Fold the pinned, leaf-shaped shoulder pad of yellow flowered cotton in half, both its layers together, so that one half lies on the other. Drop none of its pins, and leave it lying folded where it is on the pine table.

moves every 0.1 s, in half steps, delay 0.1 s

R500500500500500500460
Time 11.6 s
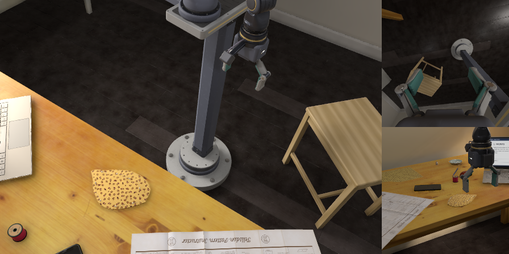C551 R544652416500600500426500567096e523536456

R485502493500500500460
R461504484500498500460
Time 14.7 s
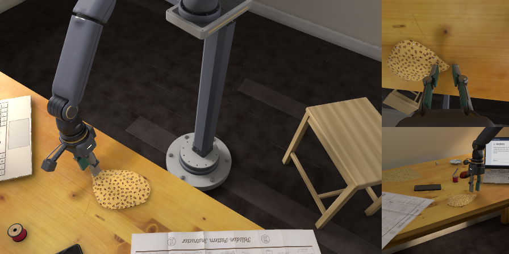C551 R443699373509599495414510550031e463594427

R500506500
R502510499
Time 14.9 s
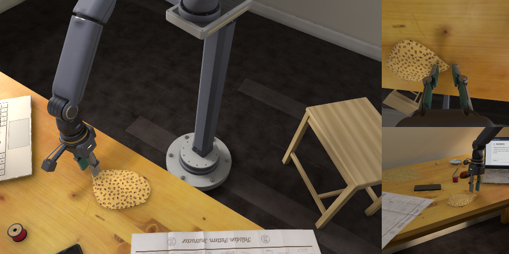C551 R443699373509599495414510550031e463594427

R503510500
R501508502
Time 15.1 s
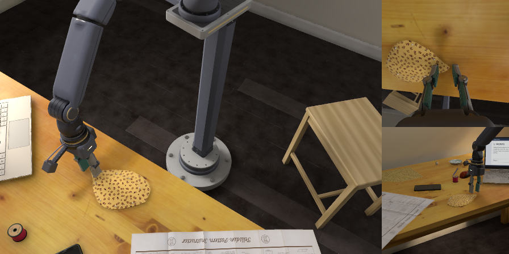C551 R443700373509599495414510550031e463595426

R500508500
R500508500
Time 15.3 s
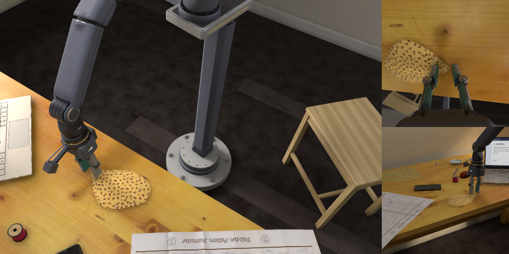C551 R443701373509599495414510550031e463595426

R502506499
R500506500
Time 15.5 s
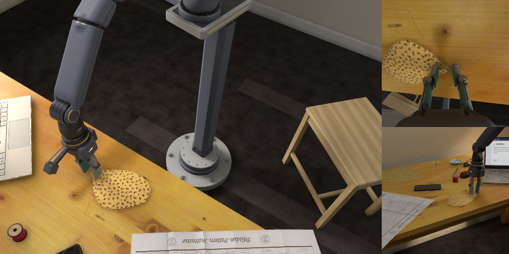C551 R443702373509599495414510550031e463596426

R500506500
R500506500
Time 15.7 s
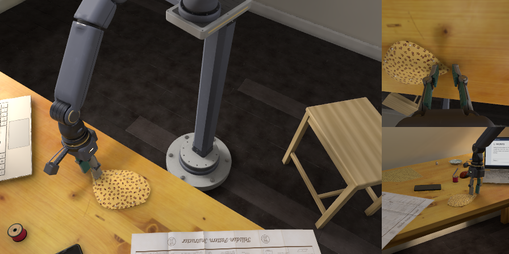C551 R443703373509599495414510550031e463596426

R500506500
R500506500
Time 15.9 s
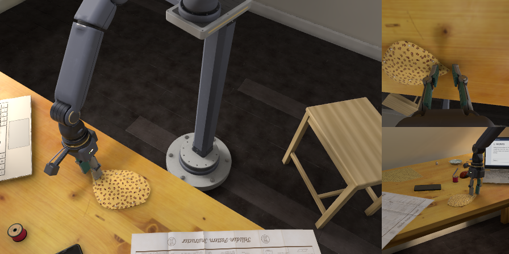C551 R443703373509599495414510550031e463597426

R500506500
R500508500
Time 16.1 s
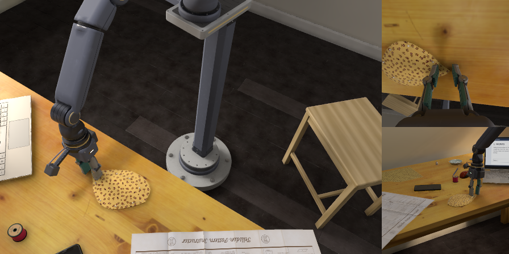C551 R443704373509599495414510550031e463598426

R500508500
R500500500
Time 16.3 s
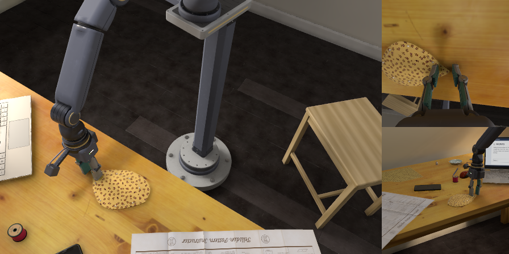C551 R443704373509599495414511550031e463598426

hold
hold
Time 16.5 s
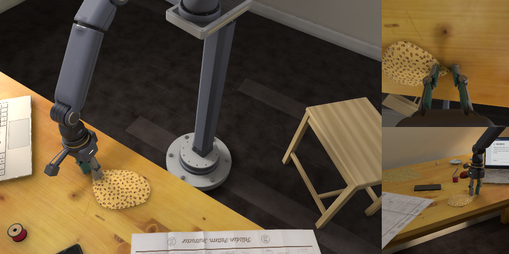C551 R443704373509599495414511550031e463598426

hold
hold
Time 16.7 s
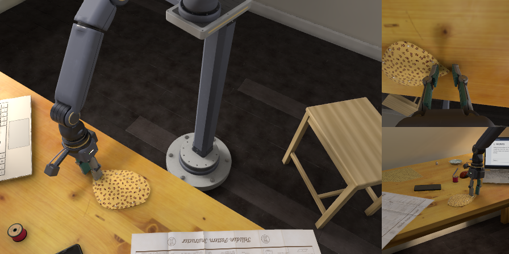C551 R443704373509599495414511550031e463598426

hold
R500502500500500500494
R500504500500500500489
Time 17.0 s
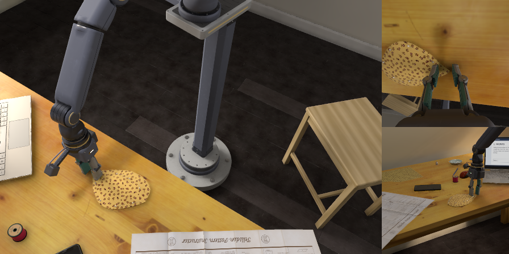C551 R443704373509599495414511550031e463598426

R504504499
R506504498500500500483
